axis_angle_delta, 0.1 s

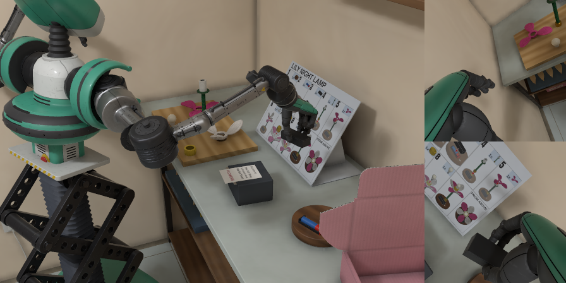R 345 -633 1032, -1 0 -100, 98 -22 -1, 28, tips 15 26 124, 24 69 126, 6 69 125, -11 42 56, -22 42 51. L 283 320 1137, -1 -1 -100, -96 29 0, 96, tips 15 12 123, 21 -106 124, 4 -106 125, -13 -107 122, -28 -104 102. Base. Camera -673 -1237 1649, 65 59 -47, 65 -76 -4

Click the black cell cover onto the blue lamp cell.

right position: -2.8 -3.5 -3.7; rotation: 0.00 0.00 1.00 1.0; gripper: 1.4; thumb: 0.1 1.2 -0.4; index: -0.1 -0.9 -0.2; middle: 0.0 -0.6 -0.2; ring: 0.0 0.0 0.0; little: 0.1 -0.1 0.0
left position: 0.0 0.0 0.0
base: 0.0 0.0 0.0
